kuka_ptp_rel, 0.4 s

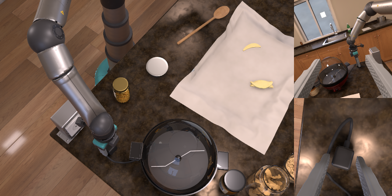R joints -64 126 11 75 -49 44 163, 380 -466 47, -1 -1 -100, -15 99 -1, 47. L joints 44 47 -13 100 132 -76 119, 397 107 423, 3 -100 -7, -97 -1 -23, 80. Torso joints 379. Camera 674 -614 1101, -26 32 -91, 78 62 -1

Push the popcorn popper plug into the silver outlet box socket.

R: PTP_REL {A1 -1.18, A2 2.48, A3 -2.73, A4 -0.67, A5 4.44, A6 -2.51, A7 -2.00}
R: GRIP(37.6)
L: PTP_REL {A1 0.08, A2 -0.01, A3 -0.02, A4 -0.03, A5 0.00, A6 -0.01, A7 0.05}
